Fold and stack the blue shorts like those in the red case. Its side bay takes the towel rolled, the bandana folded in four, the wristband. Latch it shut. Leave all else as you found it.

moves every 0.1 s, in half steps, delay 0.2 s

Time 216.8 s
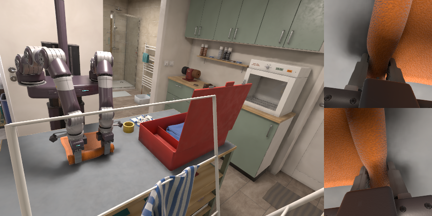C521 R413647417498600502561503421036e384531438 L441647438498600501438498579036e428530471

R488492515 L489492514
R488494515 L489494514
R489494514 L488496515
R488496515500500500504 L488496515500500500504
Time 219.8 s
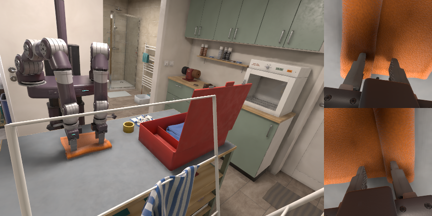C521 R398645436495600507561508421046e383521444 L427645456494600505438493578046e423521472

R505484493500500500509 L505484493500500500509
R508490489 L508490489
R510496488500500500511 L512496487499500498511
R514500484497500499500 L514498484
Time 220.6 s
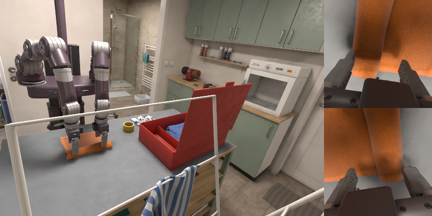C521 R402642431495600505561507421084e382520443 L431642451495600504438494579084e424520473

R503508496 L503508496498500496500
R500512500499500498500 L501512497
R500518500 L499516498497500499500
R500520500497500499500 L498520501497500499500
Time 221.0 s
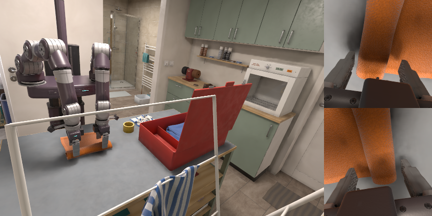C521 R404643428496600504561505421084e383522442 L433643449497600502438496579084e424521472

R500520500 L501522502
R499520503499500498500 L501518502
R498516501499500498492 L498516501500500500492
R500508500 L498510501
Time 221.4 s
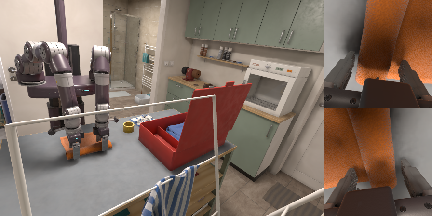C521 R404648428497600503561504421084e384526442 L433648449497600501438497579084e425525471

R502502499500500500491 L501502497500500500491
R502498499
R501498497500500500492 L502498499500500500490
R501498497 L502498499500500500490
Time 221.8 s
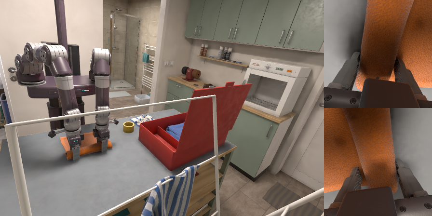C521 R404650428498600503561504421067e384528441 L433650448497600502438497579067e425527470

R501498497500500500491 L503498496500500500492
R503498496
R504498498501500502490 L502498499500500500492
R502498499501500502490 L502498499
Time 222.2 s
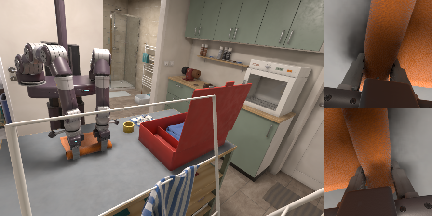C521 R405650427497600503561504421050e384528441 L434650447497600502438497579049e425528470

R501498497502500499492 L501498497500500500490
R501498497 L501498497501500502490
R501498497 L503498496
R505498493 L505498493
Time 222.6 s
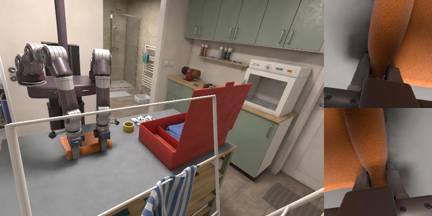C521 R406650426497600504561505421032e384529440 L434650447497600502438497579031e426528470

R510498488500500500497 L510496488
R512498485500500500496 L513496482
R515496481 L517496480
R518496478498500501503 L518498478
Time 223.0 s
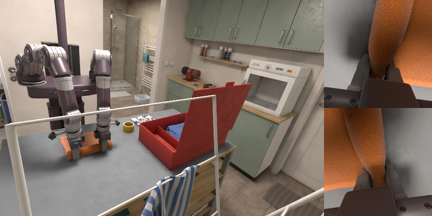C521 R407650425497600504561505421029e384530440 L436650445496600502438496579031e426529470

R518498478 L518498478
R518498478 L518498478
R517498480 L517498480
R513500482 L514498484
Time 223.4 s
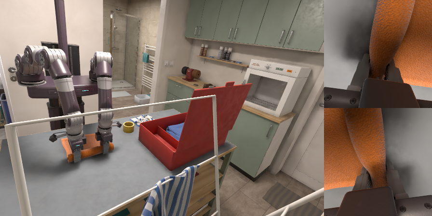C521 R411650420496600504561505421031e384532438 L439649440496600503438496579031e428531470

R511498486500500500503 L511498486499500498503
R503492496499500498500 L503494496
R493488508498500496503 L495488507497500499503
R489486514 L489486514496500497500
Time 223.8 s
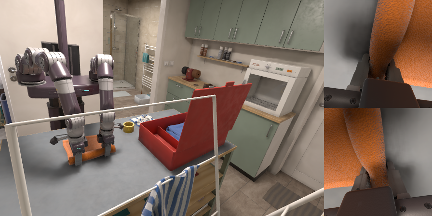C521 R414650416496600504561505421034e384535437 L443650436497600503438496579034e429534470

R489486514497500499504 L488486515499500498504
R489486514 L488486515
R488488515500500500503 L489488514500500500503
R488490515 L488490515
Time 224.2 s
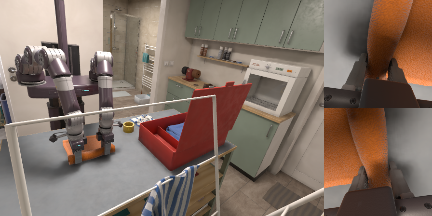C521 R413648417498600503561503421041e384531438 L441647438498600501438498579041e428530471

R488490515 L486490516
R486492516 L486492516
R487494518500500500503 L487494518500500500503
R487496518 L487494518
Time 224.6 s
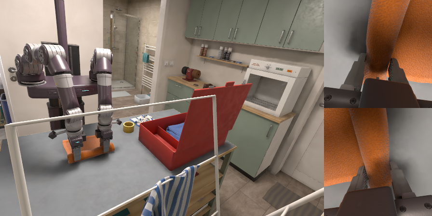C521 R410646420498600502561503421044e383527439 L439645441498600501438498579044e427527471

R487496518 L487496518
R486496516 L486498516
R484496517 L487498518
R487498518 L487498518
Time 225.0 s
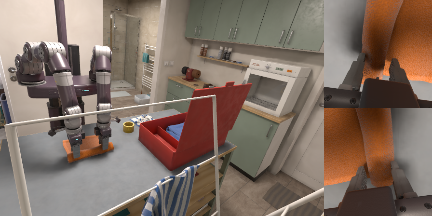C521 R408645424498600502561503421047e383525441 L436644444498600501438498579047e426524472

R487498518501500502500 L485498519
R486498516 L486498516
R486498516 L486498516503500501500
R487498518503500501500 L487498518
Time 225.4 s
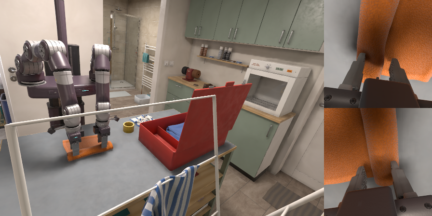C521 R405644427498600503561503421047e383523442 L434644448498600501438498579047e425522472

R487500518 L487498518501500502500
R486500516 L486498516501500502500
R486498516501500502500 L487498518503500501500
R487498518504500503500 L487500518504500503500
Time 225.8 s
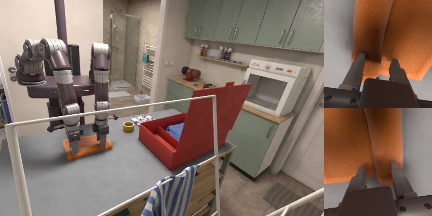C521 R402644431497600504561505421047e383522443 L431644451497600502438497579047e424521472

R487500518504500503500 L486500516
R486500516504500503500 L486500516504500503500
R488500515504500503500 L488500515504500503500
R491500509
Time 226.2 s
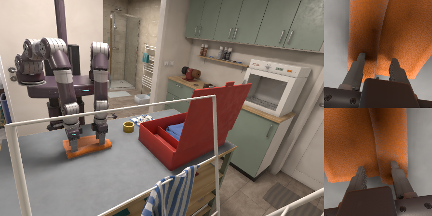C521 R400644434496600505561507421047e382521444 L428644454496600503438495579047e423520472

L497500504
hold
hold
R500492500500500500503 L500492500500500500503
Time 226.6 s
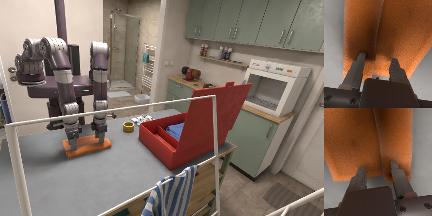C521 R398645436495600507561508421047e382521444 L427644456495600505439493579047e423520472

R502484499500500500509 L502484499500500500509
R503482496 L503482496
R505486493500500500510 L505486493500500500510
R510492488 L508492489
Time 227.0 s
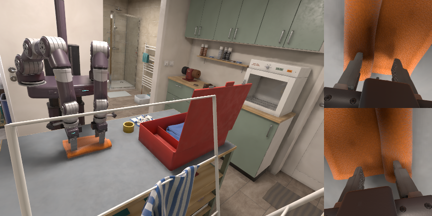C521 R398643436495600507561509421056e382520444 L427642456495600505439493579056e423519473

R512496487498500501512 L512496487500500500512
R514498484497500499500 L512498485499500498500
R515500481496500497506 L515500481496500497506
R512502483496500497500 L513502482496500497500
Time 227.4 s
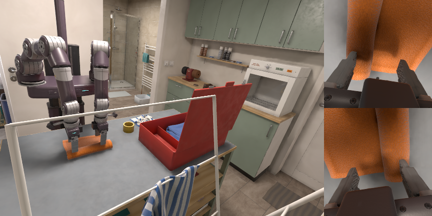C521 R401641433495600506561508421078e382519444 L429641453495600505439493579078e423518473

R510502488496500497500 L510502488496500497500
R505506493 L505506493496500497500
R501510497499500498500 L501510497
R500514500499500498500 L500514500
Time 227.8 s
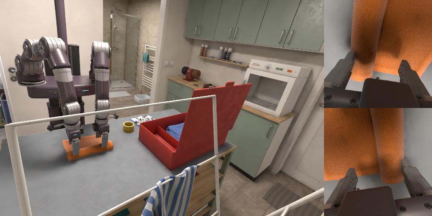C521 R403642429496600504561505421084e382521443 L432642450497600503439496579084e424520473

R500518500497500499500 L500518500499500498500
R500522500 L500520500
R499522503499500498500 L499522503497500499500
R499520503 L499520503
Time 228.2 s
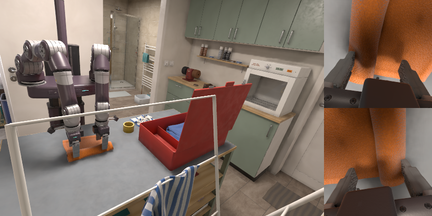C521 R404646429497600503561504421084e383523442 L432645449498600502438497579084e424523472

R498516501499500498492 L499518503500500500492
R498512501 L500514500
R499510498501500502488 L501512502503500501490
L499510503504500503500
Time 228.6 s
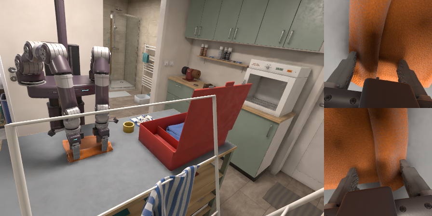C521 R404649428499600502562502421077e384526442 L433648449498600500438499579076e425526471

R496508502504500504492 L496510506504500504492
R498508501 L497510504
R496506502504500504492 L498508505506500504491
R496508500 L498510505
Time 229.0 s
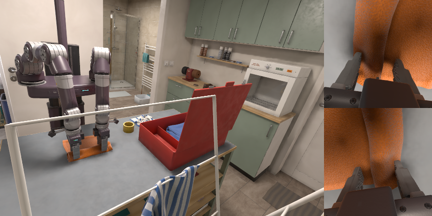C521 R405649428499600502562503421060e384527441 L433649448498600499438500579061e425526471

R496508502502500504492 L496510506506500504491
R496508500 L498510505
R495506503504500503490 L496508506504500503492
R496508502 L498510505504500503500
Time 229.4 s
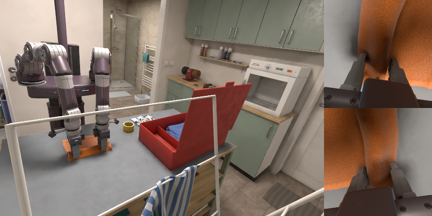C521 R406649427498600502562503422045e384528441 L434649447498600500438499579044e425527471

R496508502 L498510505506500504497
R500506496 L503508501
R507506487502500504497 L508508494504500503500
R512506480502502504490 L515508486
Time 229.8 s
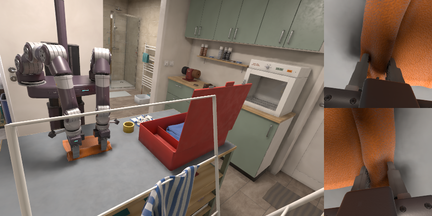C521 R406649426498600503562504422035e384528441 L434648446498600501438498579034e426527471

R517504476 L520506477
R521504474500500500509 L521504474
R522502473 L522500473
R521498474500500500500 L521498474
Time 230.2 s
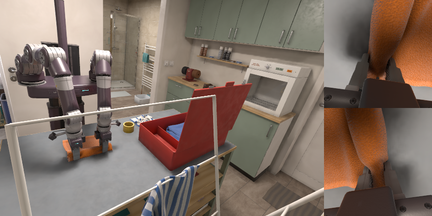C521 R409650422497600504561505421026e384530439 L437649443497600502439496579034e427530470

R520498477 L520500477
R515500481 L517500480
R514498484499500498503 L513498482499500498503
R504494494497500499500 L504496494497500499500
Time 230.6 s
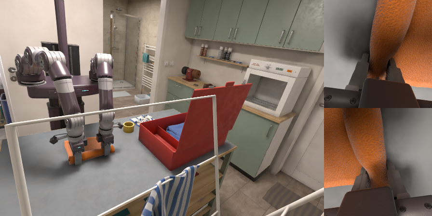C521 R413650417496600504562506421034e384534437 L442649437496600503438496579034e428533470

R494488505496500497503 L494490505496500497500
R489486514 L491486513
R488486515 L488484515499500498504
R489484514 L489484514
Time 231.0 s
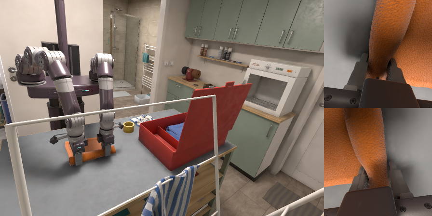C521 R414649416498600503562504421040e384533437 L442648436497600502439497579037e428533470

R489486514500500500504 L489486514
R488488515 L488488515
R488488515 L486490516500500500504
R486492516 L488492515
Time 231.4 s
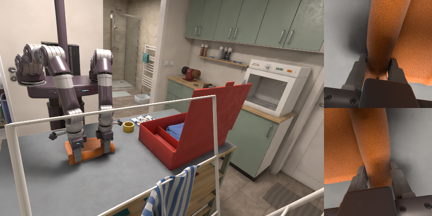C521 R412646419498600503562503421044e383529439 L440645439498600501438498579041e427528471

R486494516500500500504 L487494518
R487496518 L487496518
R487496518 L487496518
R485498519 L485498519
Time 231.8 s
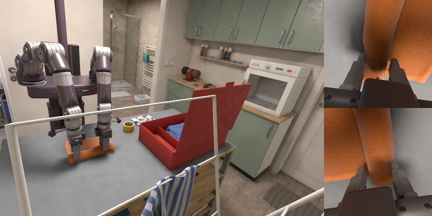C521 R409644422498600503562503421048e383526440 L438644442498600501438498579045e426525472

R485498519 L486498516500500500503
R487498518 L485498519
R486498516 L487498518
R486498516501500502500 L487498518501500502500
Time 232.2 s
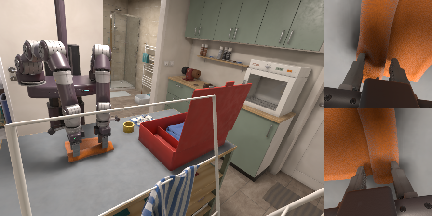C521 R406644426498600503562503421048e382524441 L435644446498600501438498579048e425523472

R485498519 L487498518
R487500518 L486500516503500501500
R487500518503500501500 L485500519503500501500
R486498516 L485498519
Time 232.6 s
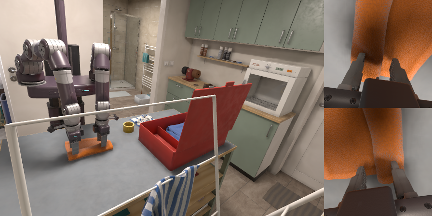C521 R403644429497600503562504421048e382522443 L432644449497600502438497579048e424521472

R486498516501500502500 L486498516501500502497
R487500518502500504500 L486500516504500503500
R487500518504500503500 L487500518
R486500516504500503500 L487498518504500503500
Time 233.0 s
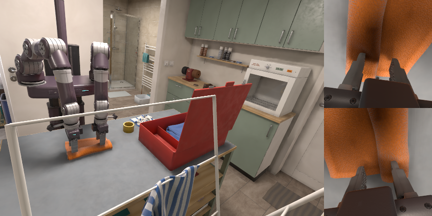C521 R401644432496600504562506421048e382521443 L429644453496600503439495579046e423520472

R486498516 L488498515
L491500509
L496500504
R498500501
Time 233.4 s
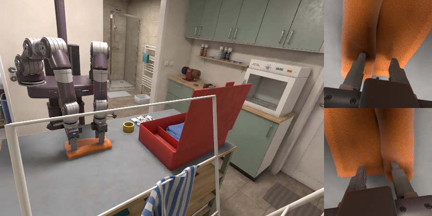C521 R398644436495600506562508422048e382521444 L427644456495600505439493579046e423520472

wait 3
L500498500
R502498499 L502498499 B498500500
R504500496 L504498496 B496500500
R507500492 L507498492 B494500500
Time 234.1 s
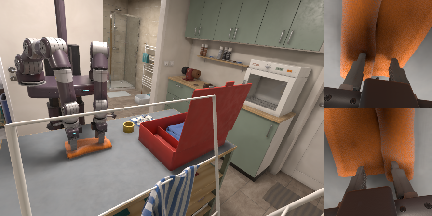C521 R398644436495600506562508422048e382520444 L427644456495600505439493579046e423520472

R508498489 L508498489 B492500500
R511498486 L511500486 B490500500
R512498483 L512500483 B488500500
R513500482 L513500482 B487500500
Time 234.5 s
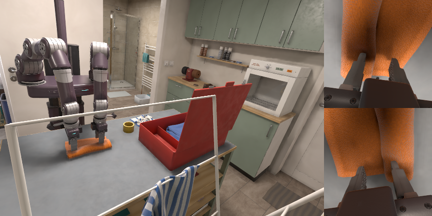C521 R398644435495600506561508422048e381521446 L427644456495600505439493579045e422520474

R514498479 L517498480 B486500500
R516498478 L518498478 B485500500
R518500478 L518500478 B484500500
R520500477 L518498478 B484500501
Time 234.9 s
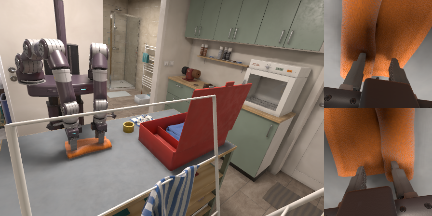C521 R398644435495600506562508422048e377523448 L427644456495600505439493579045e420522478

R517498476 L517498476 B484500501
R517498476 L517500476 B484500500
R518500478 L518500478 B485500500
R516498478 L516498478 B485500500
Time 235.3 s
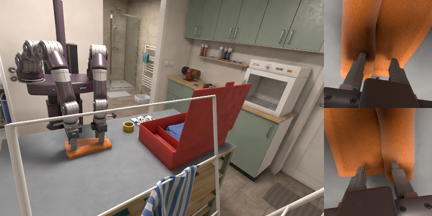C521 R398644436495600506562508422048e374525452 L427644456495600505438493578046e417525483

R514498479 L516498478 B486500500
R513498482500502500500 L513498482500502500500 B488500500
R511500486 L512500485 B489500500
R509500487 L512500487 B491500500
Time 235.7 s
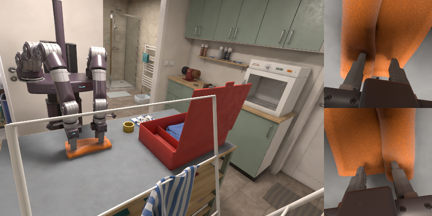C521 R398644436495600506562508422048e370528455 L427644456495600505438493578046e414528488

R508498489 L507498492 B493500500
R505498493 L504498494 B495500500
L503500496 B496500500
hold
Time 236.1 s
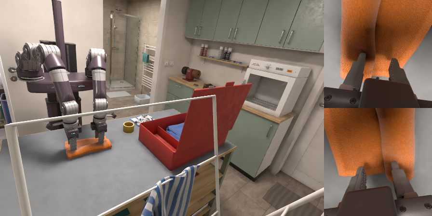C521 R398644436494600507561509421048e368530457 L427644456495600505439493579046e413530491

L498498501
hold
hold
hold
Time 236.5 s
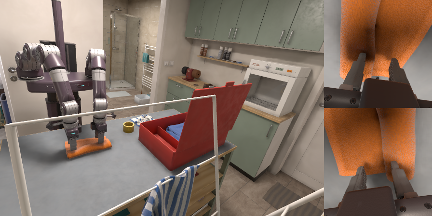C521 R398644436495600506561508421048e367531458 L427644456495600505439493579046e412531491

hold
hold
R502492499500500500503 L500492500500500500505
R505486497499498498510 L504486498500500500512
R506484495 L507484496
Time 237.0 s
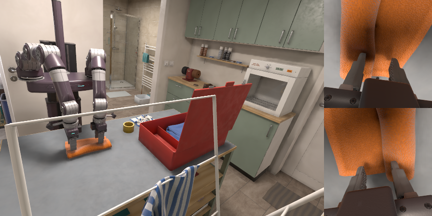C521 R398644436494600506561508421048e367531458 L426644456495600505439493579046e412531491

R505488493500500500511 L506488495500500500512
R508492489 L508492489
R511498486498500501514 L511498486499500498513
R515500481496500497500 L515500481496500497500
